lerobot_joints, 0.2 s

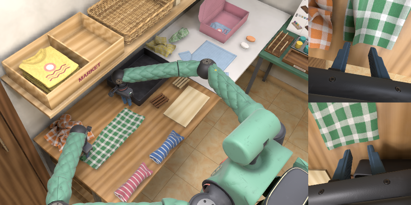R joints 80 27 -90 75 93 -94 -48, 874 -109 885, -26 -3 -97, 96 11 -26, 31. L joints 96 49 -113 100 90 -70 -34, 792 299 883, 0 0 -100, -99 -11 0, 36. Torso joints 695. Base. Camera -25 700 2474, 39 -46 -80, -73 -68 4
{"right_j1.pos": 80.2, "right_j2.pos": 26.8, "right_j3.pos": -90.3, "right_j4.pos": 75.1, "right_j5.pos": 92.5, "right_j6.pos": -93.8, "right_j7.pos": -48.0, "right_grip.pos": 28, "left_j1.pos": 95.6, "left_j2.pos": 49.4, "left_j3.pos": -113.5, "left_j4.pos": 99.8, "left_j5.pos": 89.9, "left_j6.pos": -70.3, "left_j7.pos": -33.7, "left_grip.pos": 33, "t1.pos": 695.1, "forward.pos": 0.0, "left.pos": 0.0, "turn_left.pos": 0.0}

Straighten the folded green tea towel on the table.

{"right_j1.pos": 80.3, "right_j2.pos": 28.3, "right_j3.pos": -90.1, "right_j4.pos": 77.8, "right_j5.pos": 91.4, "right_j6.pos": -92.5, "right_j7.pos": -46.9, "right_grip.pos": 28, "left_j1.pos": 95.5, "left_j2.pos": 49.5, "left_j3.pos": -113.3, "left_j4.pos": 100.0, "left_j5.pos": 89.8, "left_j6.pos": -70.4, "left_j7.pos": -30.1, "left_grip.pos": 33, "t1.pos": 695.1, "forward.pos": 0.0, "left.pos": 0.0, "turn_left.pos": 0.0}
